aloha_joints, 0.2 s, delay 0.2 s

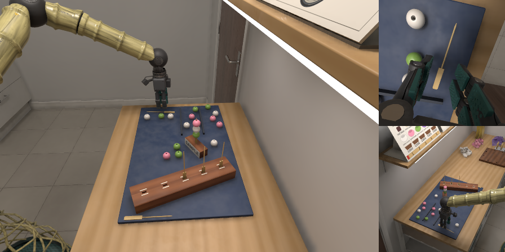R joints 117 -13 -53 92 61 -61 12, 760 -506 69, 0 -1 -100, 97 25 0, 40. Torso joints 610. Base. Camera -141 -918 647, 77 23 -59, 29 -96 0
[2.045, -0.226, -0.923, 1.614, 1.062, -1.068, 0.214, 0.36, 0.610, 0.000, 0.000, 0.000]

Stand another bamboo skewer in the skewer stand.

[2.020, -0.201, -0.900, 1.602, 1.076, -1.040, 0.213, 0.25, 0.610, 0.000, 0.000, 0.000]
